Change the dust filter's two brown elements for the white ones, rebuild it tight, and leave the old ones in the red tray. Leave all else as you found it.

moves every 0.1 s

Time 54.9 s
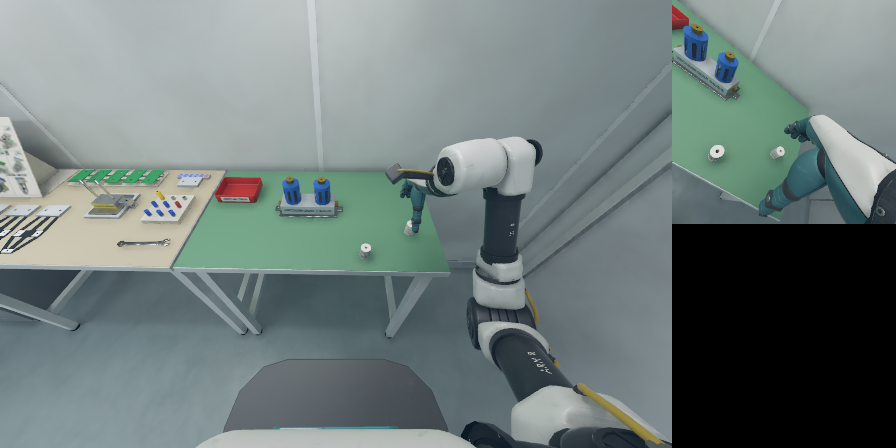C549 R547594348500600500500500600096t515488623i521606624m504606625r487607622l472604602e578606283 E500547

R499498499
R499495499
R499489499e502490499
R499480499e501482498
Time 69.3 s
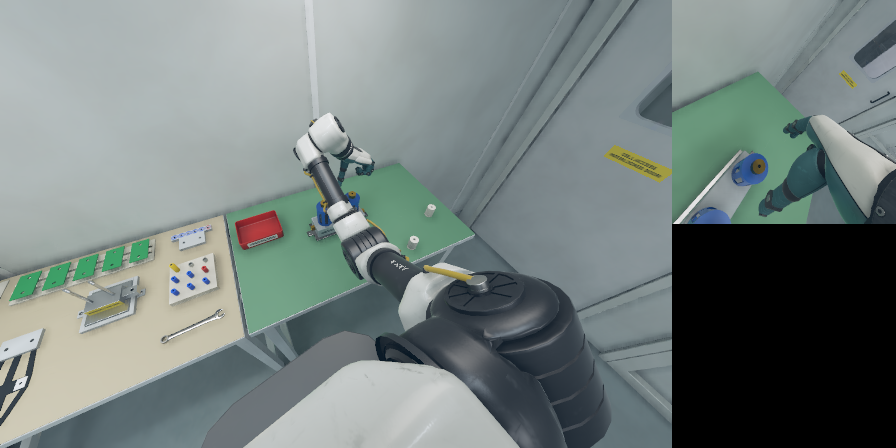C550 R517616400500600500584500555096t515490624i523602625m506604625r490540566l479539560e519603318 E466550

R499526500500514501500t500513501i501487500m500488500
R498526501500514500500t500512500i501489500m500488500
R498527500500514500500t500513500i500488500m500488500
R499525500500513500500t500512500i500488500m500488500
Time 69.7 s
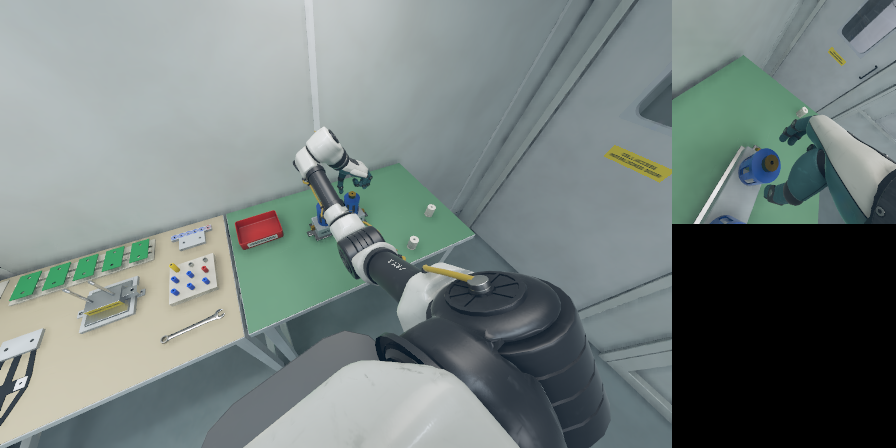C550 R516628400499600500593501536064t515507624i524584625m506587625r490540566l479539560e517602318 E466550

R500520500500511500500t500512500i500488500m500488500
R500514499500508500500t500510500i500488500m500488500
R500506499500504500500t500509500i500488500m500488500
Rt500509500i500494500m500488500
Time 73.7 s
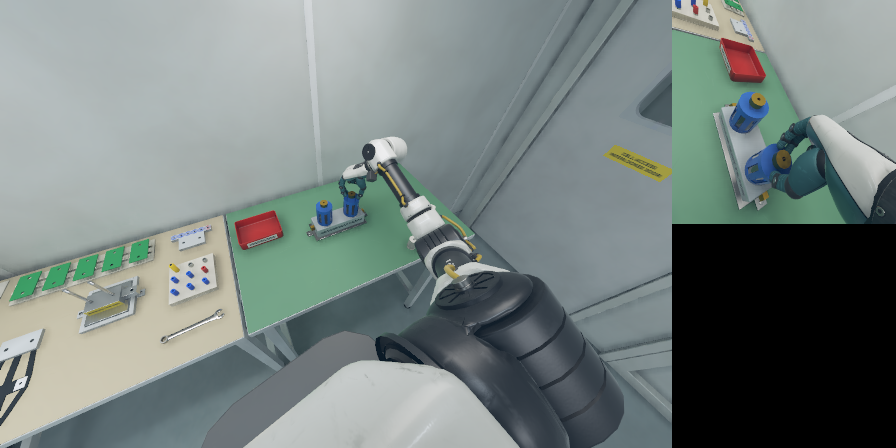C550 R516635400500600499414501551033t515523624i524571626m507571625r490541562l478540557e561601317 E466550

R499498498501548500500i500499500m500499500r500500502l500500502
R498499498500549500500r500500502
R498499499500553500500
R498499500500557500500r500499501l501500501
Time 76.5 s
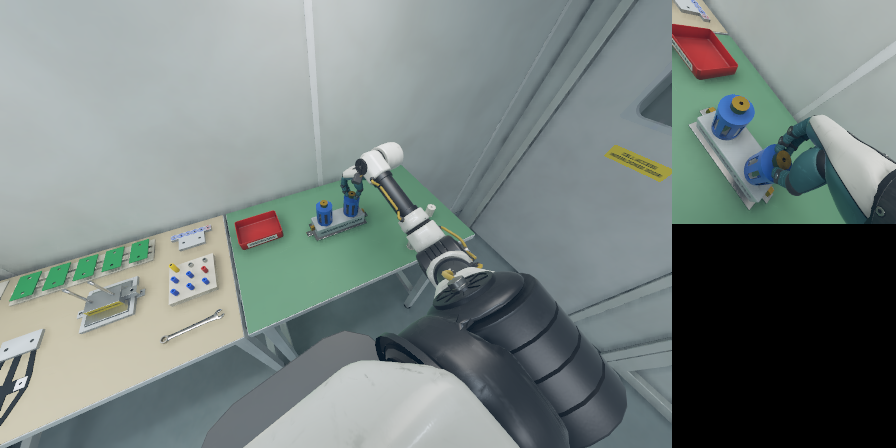C550 R516635400501600500422500563019t514529624i524563626m506565626r490542556l478541551e562605312 E466550

R501498498499452501500t501512497i498491498m500491497r500502499
R501498498499453501500
R501498498500457501500m500492497
R501498498500462501500t501510497i499493497m500493497
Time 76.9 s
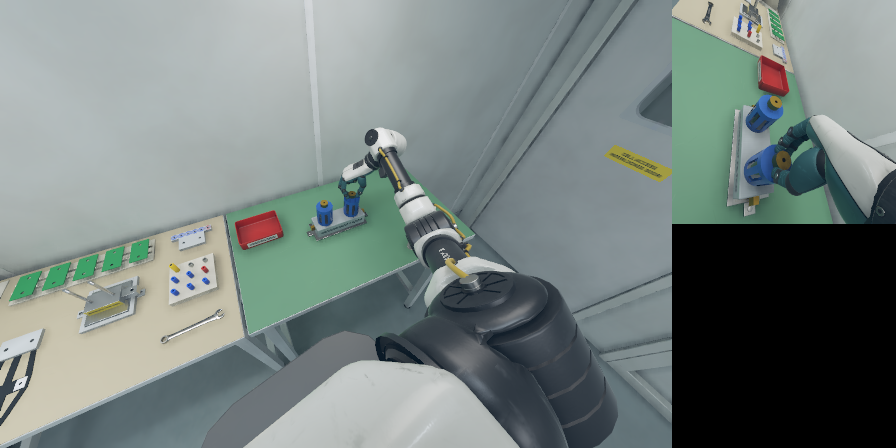C550 R516635400500600500400500503019t514529624i524562626m506564626r490543556l478541551e555596323 E466550

R501498499500466500500t501508498i499494498m500495498
R501498498500471500500t501506498i499495498
R500497498500482500500t500509498i498493498m501494498r499500501
Rt501514496i498491497m500492497
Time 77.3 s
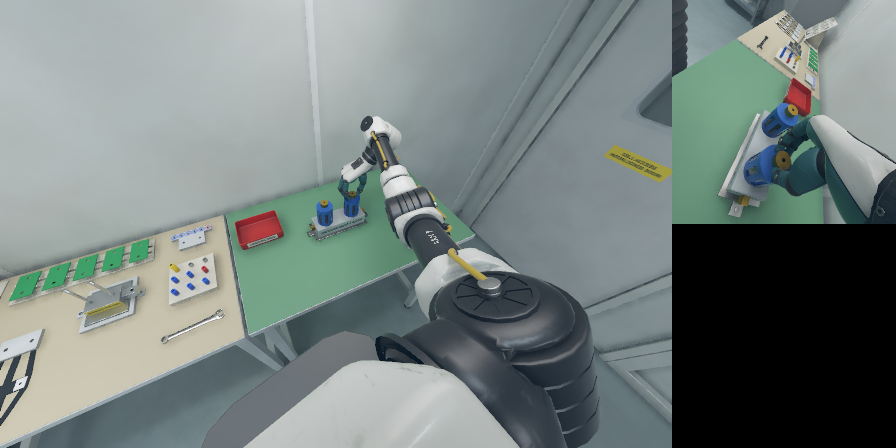C550 R516635400499600500405499470020t515529624i524563626m506564625r490543556l478541551e542586332 E466550

Rt501519494i498489496m500490496
hold
Rt501516495i498490497r500500499
Rt501507499i499496499m500496499
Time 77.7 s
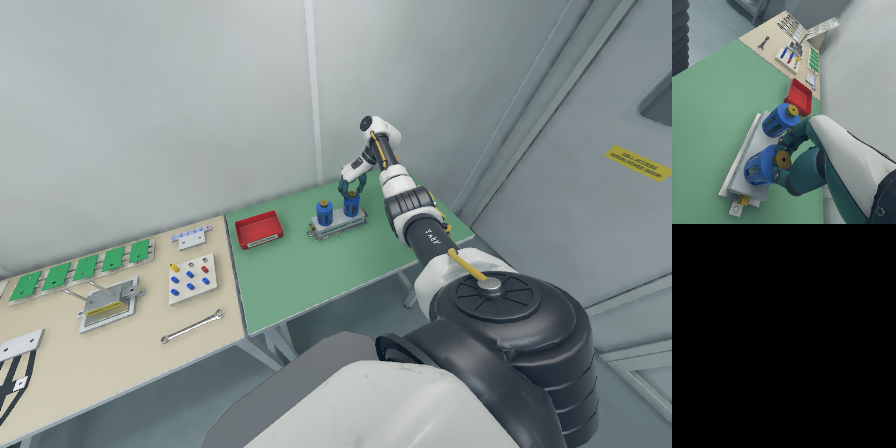C550 R516635400499600500405499470019t515529624i524562625m506564625r489543556l478541551e542585332 E466550

R500497497500502499500t500499500i500501500m500501500r500500501
R500497498500512499500t500497500i500503500m500503500r500500501
R501498498500524500500t500496500i500504500m500504500
R501498497501532500500t501495500i499507500m500505500r500499502l500499501
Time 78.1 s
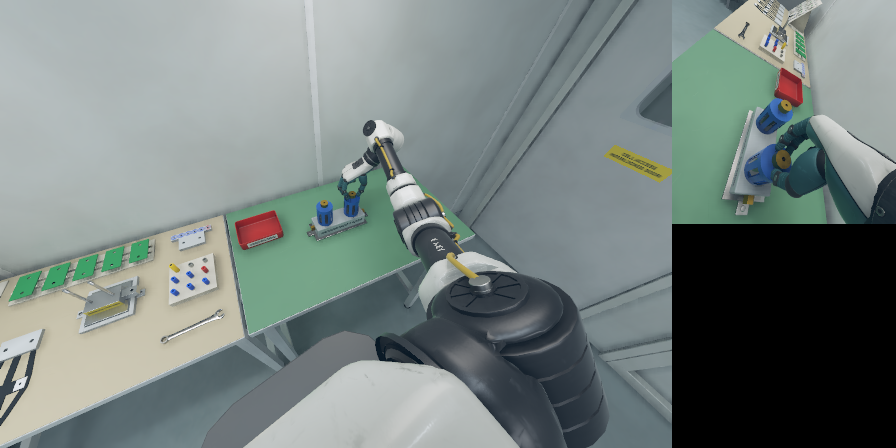C550 R517635400500600500400500493027t515526624i525567626m506568626r490543557l478541551e548591328 E466550

R500498497501535500500t500497500i499506499r500498504l501498505
R498498498500540501500r500499503l500499504
R498498498500546501500i500501500r500498504l501499503
R498499498500548501500i500499500r500498504l500500502
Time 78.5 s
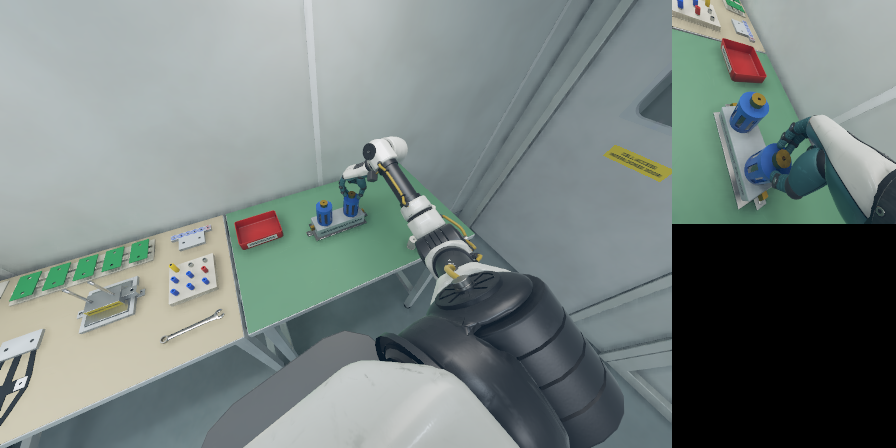C550 R516634400500600500414500551033t515523624i524572625m506571626r490541562l478539555e561600317 E466550

R498498498500548500500
R498498498500548500500i500499500r500500502l500500502
R498499499500552500500r500500502
R499500500500555500500l501500502
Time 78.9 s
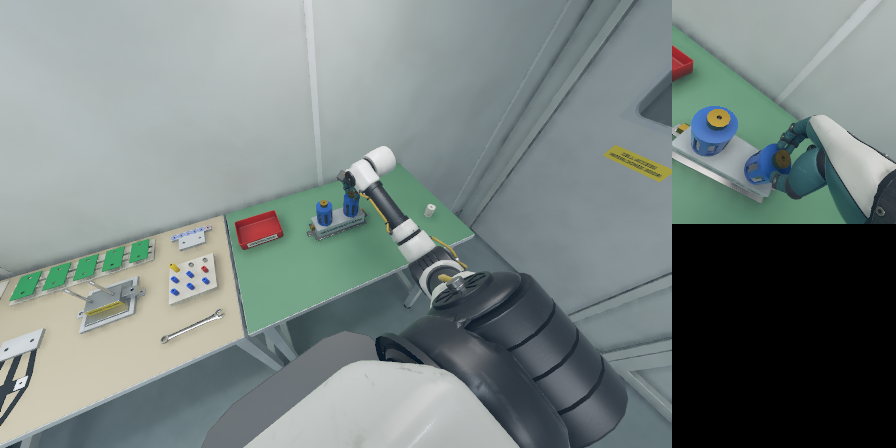C550 R516634400499600500468500595032t515523624i524571625m506571626r490540565l478539558e558610309 E466550

R499500500500559499500r500500501
R498499499499561499500
R498499499499560499500l500500501
R498499499499560499500
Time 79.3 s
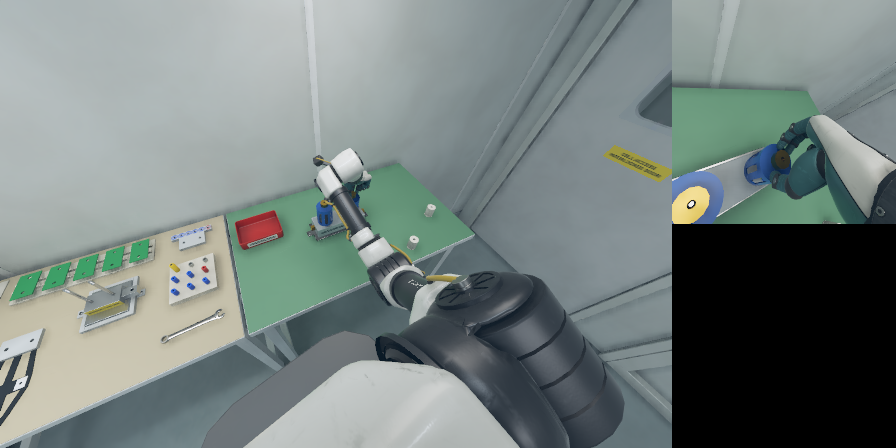C550 R516635401498600500551501586032t515523624i524571625m506571626r490540566l478539559e534614308 E466550

R499499499499561498500
R499498499499559498500t500504500i500496500m500494499
R499498498499554499500
R499498498499550500500t500504500i500496500m500494499
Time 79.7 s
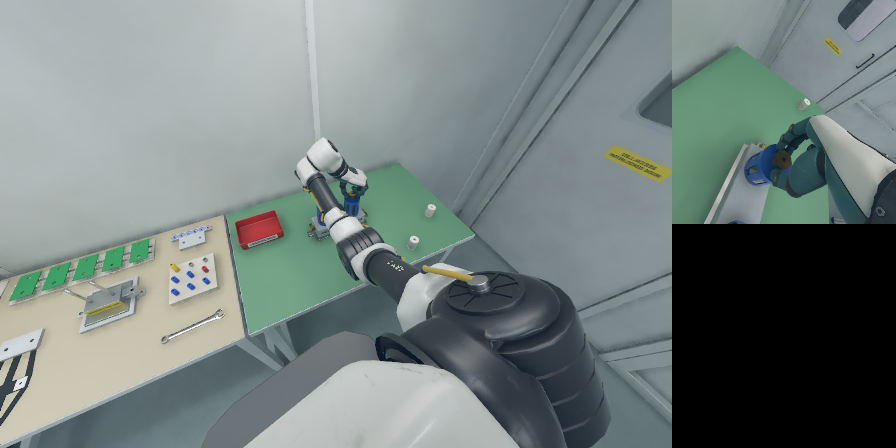C550 R516635401499600500597501522025t515527624i524567625m506566625r490540566l478539559e517603317 E466550

R500497497499537499500t500503500i500496500m500496500
Rt500503500i500496500m500501500
R500497498500493500500t502516495i499493498m500493497r500501499l501500499
R500498498500472501500t504530489i498487496m500487494r500500497l501500497
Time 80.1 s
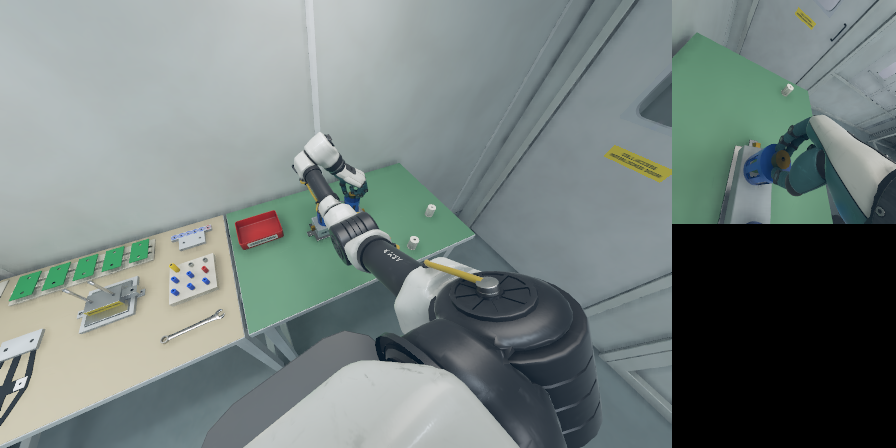C550 R516635400500600500600501509020t515529624i524564625m506564624r490540565l479539559e513595322 E466550

R500498498500458500500t504530488i498486495m500486494
R500497498501449500500t503530487i498485494m499486494r500500497l501500497
R500498499501444500500t503530487i498484494r500500497l501500498
R500497499500440500500l500500498
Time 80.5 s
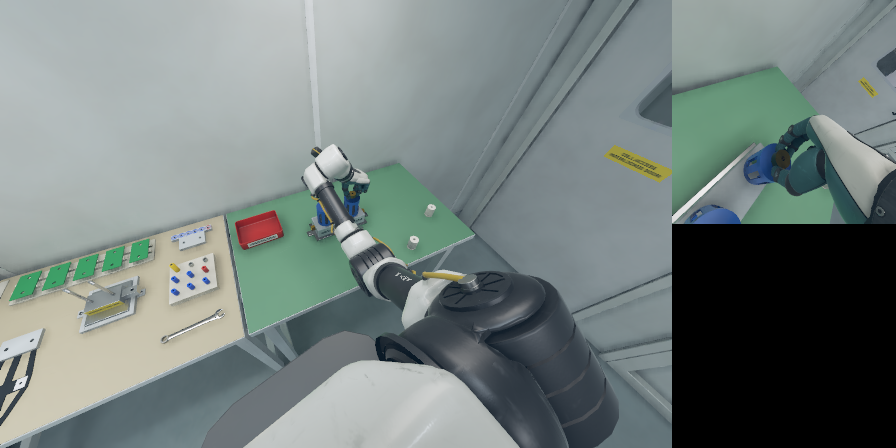C550 R516635401500600500567500575018t516531624i524564625m505562624r490540561l479540555e524610311 E466550

R500497499500440500500t503531486r500500497l500500498
R499497499501441500500l500500498
R499497498501439501500t502528488i497485495m501489495r500501497l500501498
R499497498500441501500t502525490i497486495l500501498
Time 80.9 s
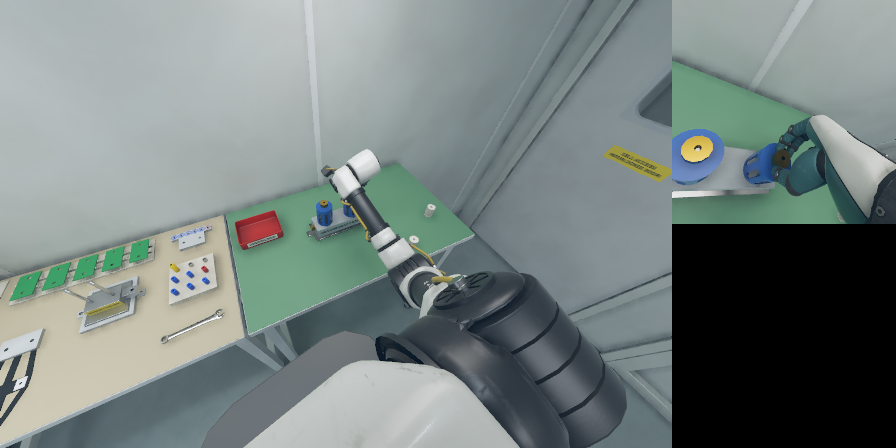C550 R516635400501600500487500599018t516531623i524565625m506563624r490540558l478540553e546614307 E466550

R499497498500442501500t501522492i498487496m501491496
R499497498499446501500t501520492i498488496r500501499l500501499
R499498498499449501500t501520493l500501499
R499498498499451501500r500501499
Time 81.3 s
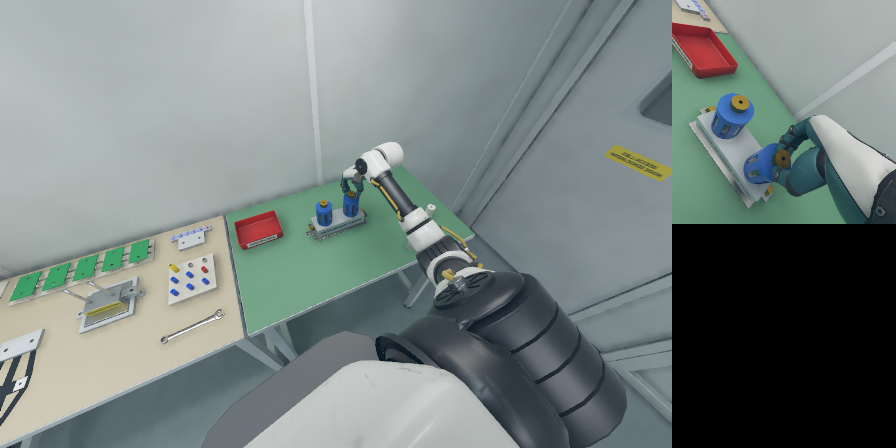C550 R516635400501600500422501562019t514531623i523565625m506564624r490541557l478542551e562605312 E466550

R499497497499452501500t503525490i498486495m499488495r500501499
R500497497499453501500t503527489i498485495m499487495
R500497498499457501500t504529487i498484494m499486494r499502499
R500497497500463501500t504530487
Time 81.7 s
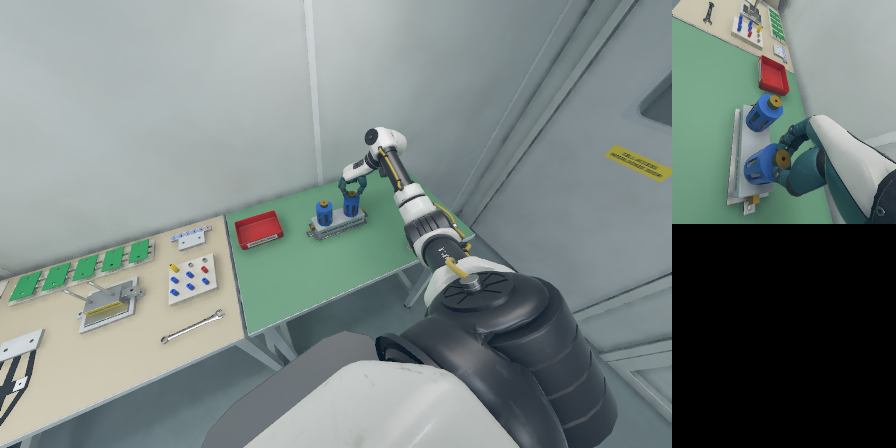C550 R516635400500600500400500503018t515531623i523565625m505563624r490543556l478542551e554596323 E466550

R500497497500466500500
R499497497500471500500t502520493i499489497m500491497
R499497496499484500500t500505499i500497499m500498499r500499500
R500497496500500499500t500499500i500502500m500502500
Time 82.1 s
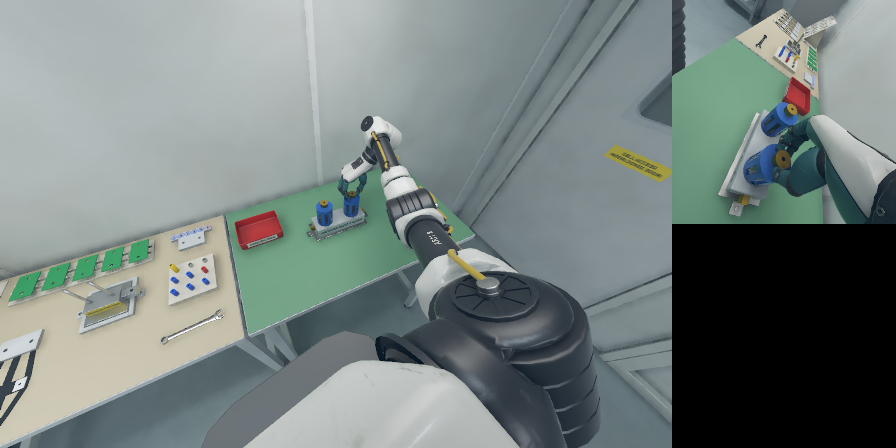C550 R516634400499600500404499472020t514529624i524565625m505563624r490542556l478542551e543586331 E466550

R500498497500516499500t500497500i500504500m500504500
R501498497500529499500t500497499i500505500m500504500
R501498497500534500500i500502500
R499498497500539500500t501499500
